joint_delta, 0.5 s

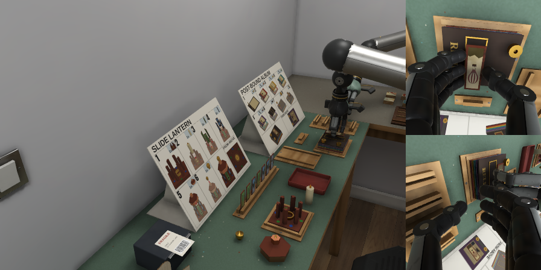R joints 82 77 -95 122 -46 22 51, 430 -192 100, 3 70 -71, 3 71 70, 18, tips 0 -18 145, 23 17 146, 0 17 146, -23 17 146. L joints 102 3 -108 101 -69 8 96, 438 -58 68, 0 -3 -100, 2 100 -3, 23, tips 0 21 145, 23 -19 146, 0 -19 147, -23 -19 146. Torso joints 708. Base. Camera 238 1344 785, 45 -76 -47, -87 -49 -5

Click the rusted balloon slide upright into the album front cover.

R500500500500500500500501t500500500i500500500m500499500r500500500 L486491489488502493496485t500495498i500502499m500502499r500502499 B500500500
